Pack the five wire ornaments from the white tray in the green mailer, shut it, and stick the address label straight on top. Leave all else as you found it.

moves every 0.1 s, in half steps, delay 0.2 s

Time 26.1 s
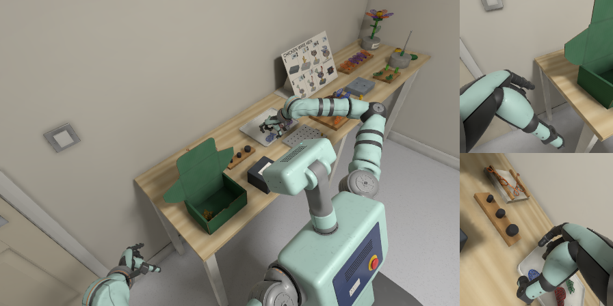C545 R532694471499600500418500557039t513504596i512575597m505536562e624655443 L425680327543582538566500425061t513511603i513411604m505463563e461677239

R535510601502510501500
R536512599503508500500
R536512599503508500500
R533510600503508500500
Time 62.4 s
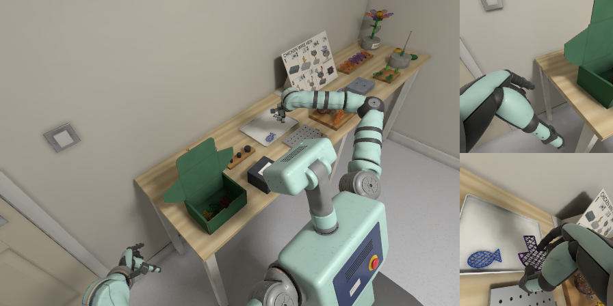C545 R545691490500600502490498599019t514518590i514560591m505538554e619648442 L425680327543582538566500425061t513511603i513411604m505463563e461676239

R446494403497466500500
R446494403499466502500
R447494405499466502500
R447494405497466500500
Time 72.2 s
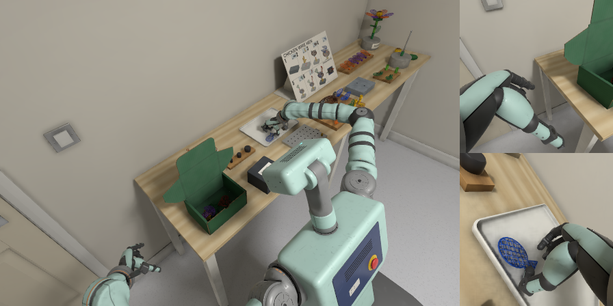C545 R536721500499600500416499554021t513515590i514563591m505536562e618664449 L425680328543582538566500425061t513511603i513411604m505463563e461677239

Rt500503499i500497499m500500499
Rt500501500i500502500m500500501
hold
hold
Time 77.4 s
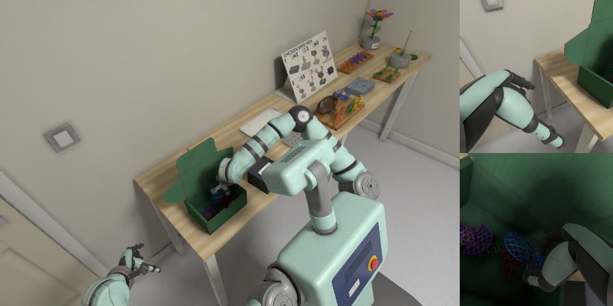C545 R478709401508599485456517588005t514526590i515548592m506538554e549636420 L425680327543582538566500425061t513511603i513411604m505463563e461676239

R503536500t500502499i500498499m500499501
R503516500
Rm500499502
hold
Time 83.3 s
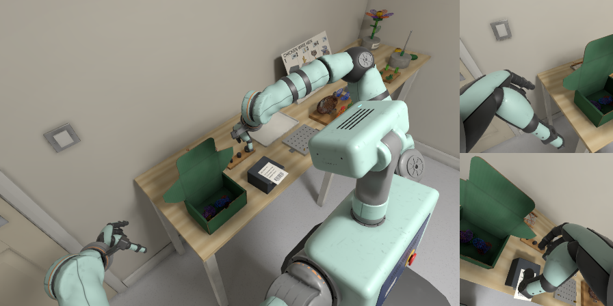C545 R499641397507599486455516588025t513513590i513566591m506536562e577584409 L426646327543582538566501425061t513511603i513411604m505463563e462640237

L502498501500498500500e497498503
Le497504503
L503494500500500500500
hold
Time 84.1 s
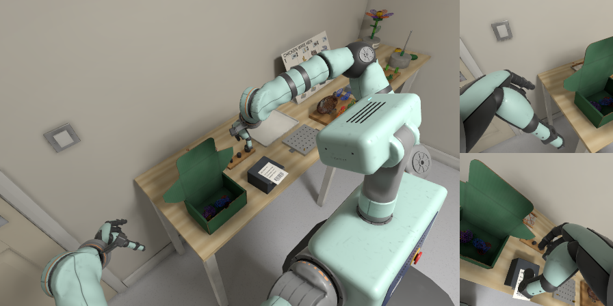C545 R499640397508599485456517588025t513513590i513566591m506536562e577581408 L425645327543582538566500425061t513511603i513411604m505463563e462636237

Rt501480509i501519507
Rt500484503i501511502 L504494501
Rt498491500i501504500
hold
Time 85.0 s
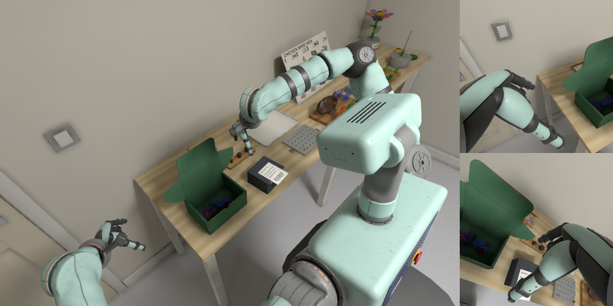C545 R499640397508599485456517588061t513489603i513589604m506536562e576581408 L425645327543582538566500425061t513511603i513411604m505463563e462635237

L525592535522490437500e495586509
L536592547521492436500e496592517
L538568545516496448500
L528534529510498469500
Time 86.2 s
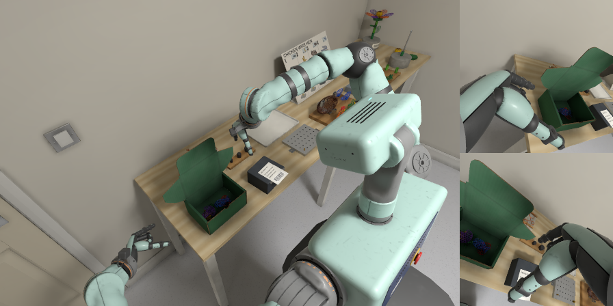C545 R499640397508599485456517588060t513489603i513589604m506536562e576581408 L434669339576536554564474428061t513511603i513411604m505463563e461659240

R501532490478492505500e498542546
R502540489469490505500e503556555
R502542489464488508500e509570563
R503540490460488513500e517584570
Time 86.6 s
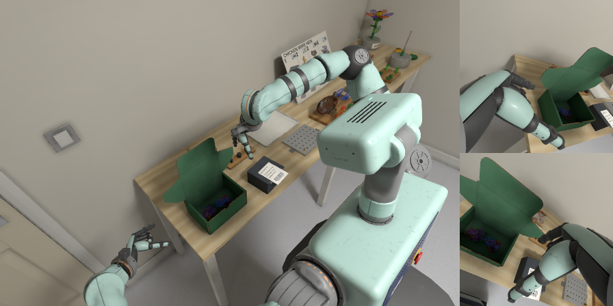C545 R498645395507596474451526584060t513489603i513589604m506536562e577586415 L434669339576536554564474428061t513511603i513411604m505463563e461659240

R507538492456492518500e528594572
R511534499453494521500e539602568
R516528509455498525500e552612563 Le497500503
R520524523457502529500e562618553
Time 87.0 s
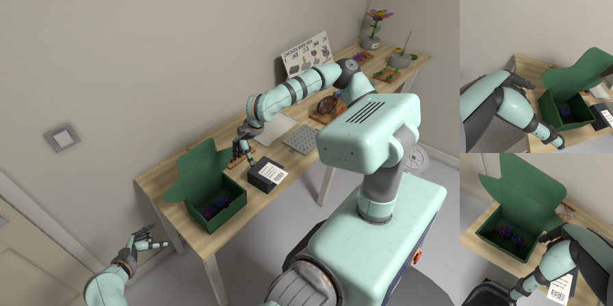C545 R498655392501585447442544569060t513489603i513589604m506536562e581604429 L434669339576536554564474428061t513511603i513411604m505463563e461659240

R525520535460508531500e574612540
R532518546464512533500e587608527
R539516552473516532500e593600514
R546518557480518530500e598588502
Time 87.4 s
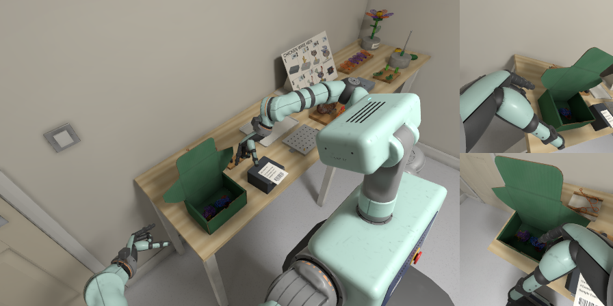C545 R501660396484563424432550554060t513489603i513589604m506536562e595628441 L434669339576536554564474428061t513511603i513411604m505463563e461659240

R551518560484520528500e597574491 L503496500
R556518558489522525500e597560483
R557516554496520520500e588544478
R554514544500518518500e580532474
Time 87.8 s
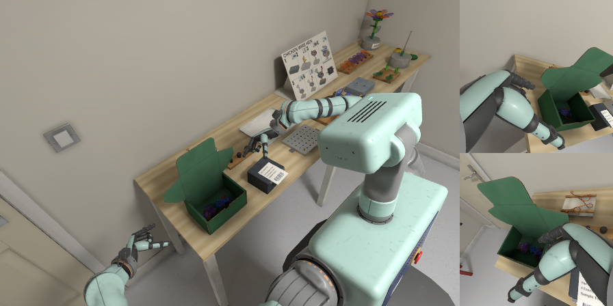C545 R510663408461543419429542556060t513489603i513589604m506536562e617646441 L434669339576536554564474428061t513511603i513411604m505463563e461659240

R551514536503516515500e570522473
R546510529507514511500e558512476
R540508521506510508500e547506479
R531506513503508505500e536502483
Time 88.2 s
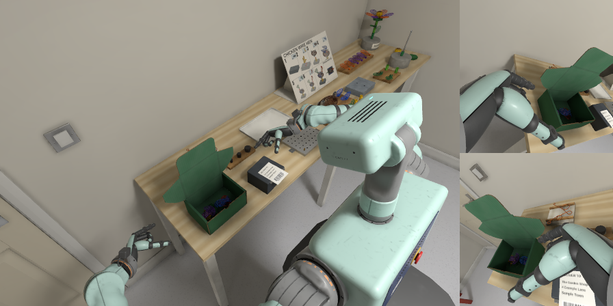C545 R521666419444536425432532566060t513489603i513589604m506536562e635653435 L434668339576536554564474428061t513511603i513411604m505463563e461659240

R521502510503506503500e523502488
R515500505503502503500
hold
hold
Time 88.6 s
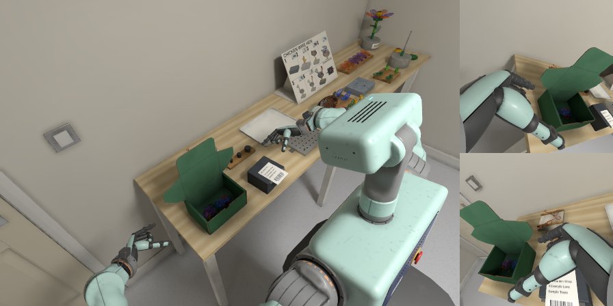C545 R528668423438536431436527572060t513489603i513589604m506536562e644654431 L434668339576536554564474428061t513511603i513411604m505463563e461659240

hold
hold
hold
R500496497
hold
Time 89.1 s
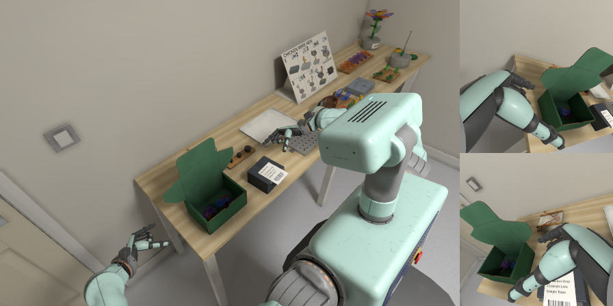C545 R528668423437536431436526572060t513489603i513589604m506536562e645654431 L434669339576536554564474428061t513511603i513411604m505463563e461659240

hold
hold
R492498501491504492500t500505501i500495501 L510500506500500503500t500495501i499505501
R480496502480506486500t500511501i500490501 L521504515498500506500
R473496501476506482500t500513501i500489501 L529508522498502509500t500495501
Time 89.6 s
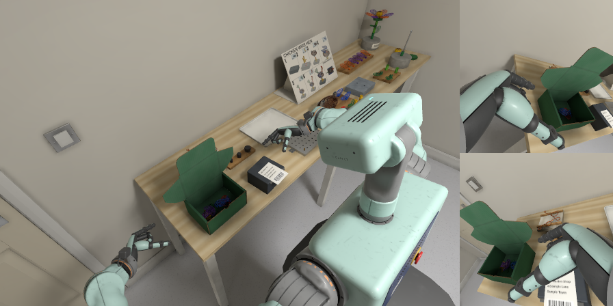C545 R528668423437536431435526572060t513489603i513589604m506536562e645654431 L434669339576536554564474428061t513511603i513411604m505463563e461659240

R470494501473508479500i500494500 L533510529497502510500t500494500i500506500
R467494501473508479500t500508500i500495500 L538514533495500512500t500494500i500506500
R467494501472508481500t500509499 L542514534495500515500t500495500i500506500
R470494501472508481500t500519497i500484500m500500499 L544514535495502515500t500495500i500506500
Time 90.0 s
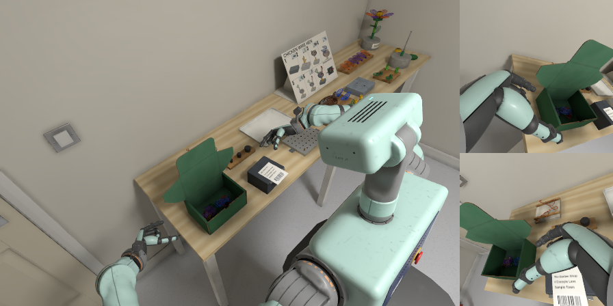C545 R522668423438532428444546568043t513501606i513577605m506536562e636653435 L440671344574542553565476428051t513504604i513418605m505463563e461659241

R472494499473510479500t500495499i500498500m500500501 L544514535497502513500t500494500i500506500
R469496500473510479500t500495500i500501500 L543514536497502513500i500506500
R469494500473508479500 L543514536495502515500t500495500i500506500
R470494501471508478500 L541512535495502515500t500496500i500506500e482498527
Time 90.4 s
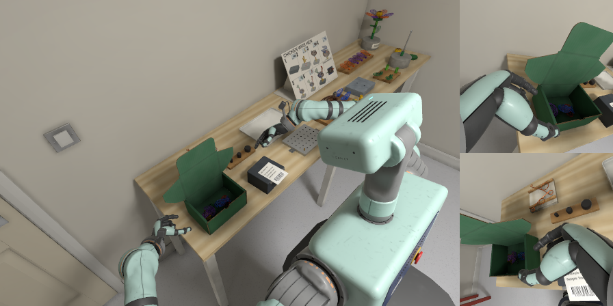C545 R515667423438525426457568559024t513514605i513567606m506536562e626651439 L449675352570551551567481428040t513497604i513426605m505463563e459656243

R470494501473508479500 L542512534497502513500t500496500i500506500
R469494500472508481500 L544514535497502513500t500496500i500505500
R469494500472508481500 L544514535495500515500t500496500i500505500
R469496500473508479500 L543514536495500515500t500496500i500505500
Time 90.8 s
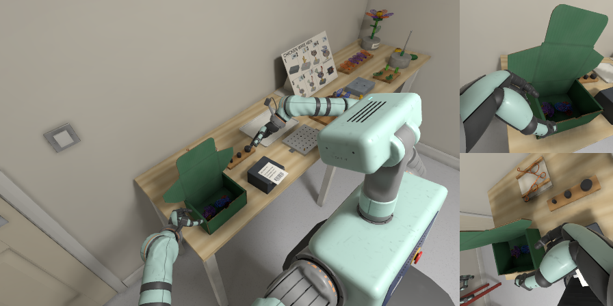C545 R507666424437518425472585544035t513506605i513572605m506536563e616649441 L457679360565559548567486427031t513492604i513433605m505463563e455655248

R470496501473508479500 L543514536497502513500t500496500i500505500
R470494501473510479500 L541514535497502513500t500496500i500504500
R469494500473510479500 L542514534495502515500t500496500i500504500
R470494498473508479500 L544514535495502515500t500496500i500504500
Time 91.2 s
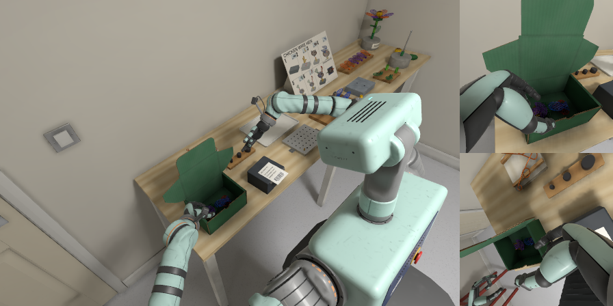C545 R500666424435512425489596525035t513506605i513572605m506536563e605648442 L467684368559567545568490427024t513488604i513439605m505463563e451659257

R470494498472508481500 L544514535495502515500t500496500i500504500
R472494499472508481500 L543514536497502513500t500496500i500504500
R472494499473508479500 L543514536495502512500t500495500i500504500
R469494500473510479500 L541514532495500512500i500505500
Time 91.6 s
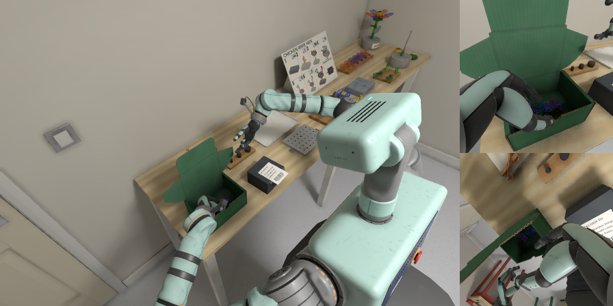C545 R492665424431506428505600503035t513506605i513572605m506536563e595646441 L476688376551575542567495426017t513483604i513444605m506464563e450667269

R470494498473510479500 L535510527498500511500t499495500i500505500
R473494498476508482500 L527506521498502509500t500495500i501505500
R479494497480506486500 L520504514498502506500t500495500i501505500
R489496498488504492500 L512502508t500495500i501505500
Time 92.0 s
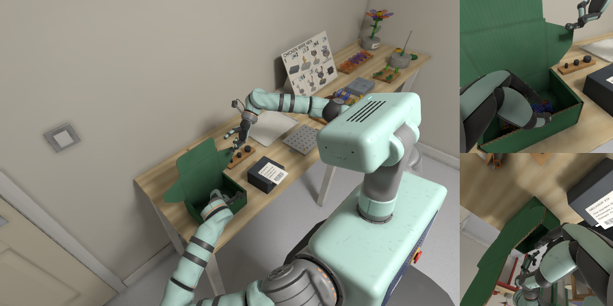C545 R485664425427502431520596481035t513506605i513572605m506536563e584645439 L484691383545580540567499426010t513478605i513449605m506464563e450674282

R498496499 Lt500495500i501505500
Lt499495500i500505500
Lt500495500
R500498497 L501498498t500495500
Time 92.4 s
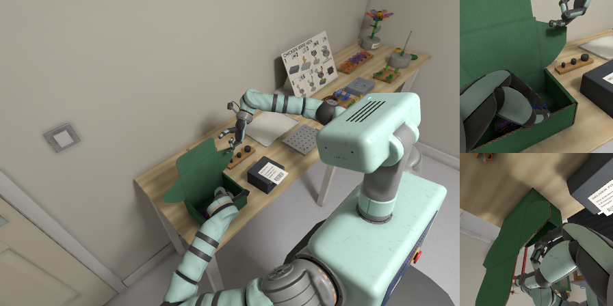C545 R482664425425500433526592471035t513506605i513572605m506536563e579645437 L486693386543582539567500425001t513472605i514454606m506464563e451676286

R483498486 L501512498t500495500
R464496472 L503524497t500494500
R457496464 L501524496t501495498i501504498m500500499
R463496463503500503500 L500518497t501496498i501504499m500500498
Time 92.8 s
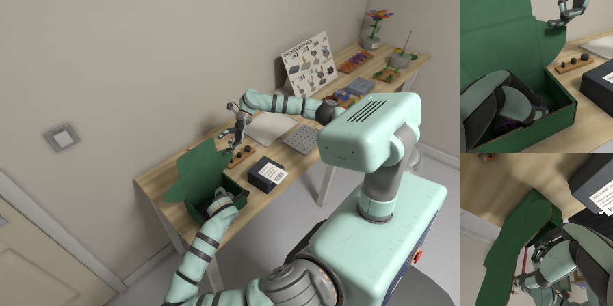C545 R480664424425500433526592471035t513506605i513572605m506536563e578645436 L486694386543582538566500425000t513468605i514458605m506464563e451676285

R480496475511500509500 L501514498i500502499
R496496483518500516500 L503512500t500496499
R506498490523500522500 Lt500494499i500502499
R509498492526500525500 Lt500496499i501500500
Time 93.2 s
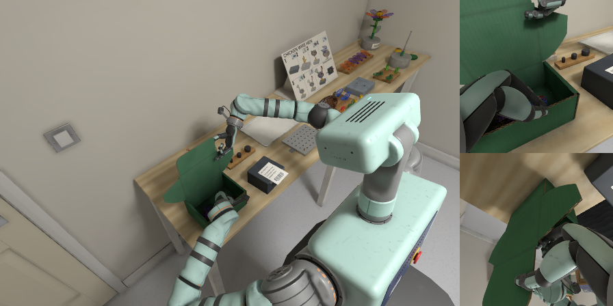C545 R472664417426500433523594474035t513506605i513572605m506536563e572645434 L486699385543582539566500425000t513468605i515459605m506463561e453679284

R509498492528500526500t499500500 Lt501492498i501503499
R509500489528500526500 Li500503499
R512502489528500526500t497500499 Lt501489497i500505498
R513504490528500526500 Lt501492498i500503499m500500498
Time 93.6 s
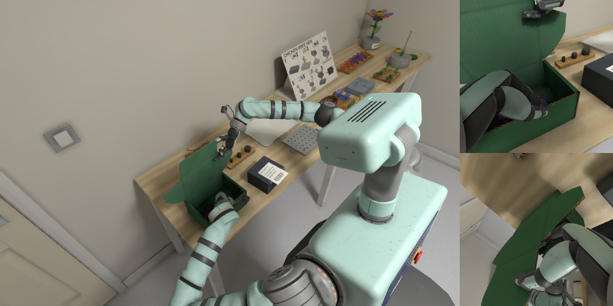C545 R473664415426500433506600493036t514506605i513573605m506536563e578646436 L486700385543582539566500425000t512468605i515460605m506463561e453680284

R511504491530500526500t496500499 Lm500500499
R509506492530500526500t495500500 Lt501497499i500498500m500500498
R509508492529500528500 Lt502483493i502513494
R511510491529498528500t494500500i502502500 Lt503478491i504519491m500500498
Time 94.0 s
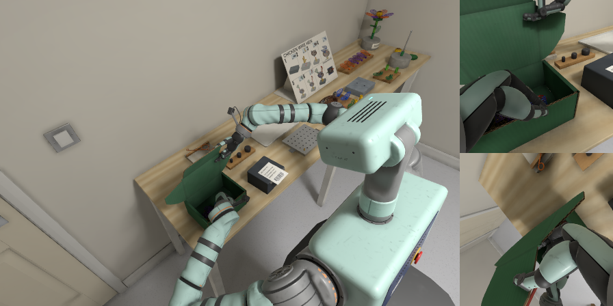C545 R475665413425500434487598515036t515506604i511572605m506536563e585648439 L486700385543582539566500425000t512467605i514459605m506463559e453680284

R509512492530498526500 Lt503479491i503518491
R509516492529500525500t493500500i502503500 Lt507462476i508537471m500500498
R509524492528500526500t492500499i502504499 Lm500500497
R508530494526500525500 Lt508463476
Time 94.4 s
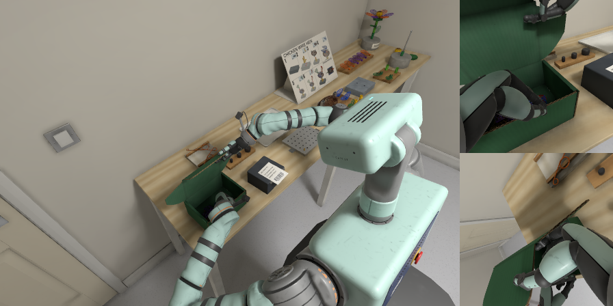C545 R477667411425500434469588535034t515506605i512570606m506536563e590652439 L486700385543582539566500425000t511465604i515460605m506463558e453680284

R504536495520498517500i502505500 L501502498m500500498
R501542498511498509500t493500499i502506500 Lm500499498
R499546502498500499500
R499542502491500492500t493502500
